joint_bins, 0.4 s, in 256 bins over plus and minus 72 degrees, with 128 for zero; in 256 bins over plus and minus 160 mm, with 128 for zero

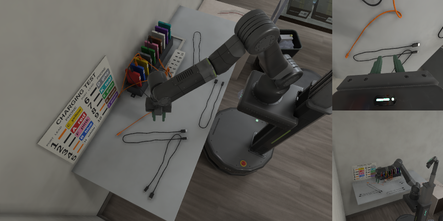R joints -46 49 66 13 61 107, 498 429 110, -8 20 -98, -92 -40 -1, 32. Torso joints 485. Base. Camera 289 785 991, 20 -41 -89, -90 -44 0

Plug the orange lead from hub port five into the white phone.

140 134 125 173 99 130 73 128 128 128 128
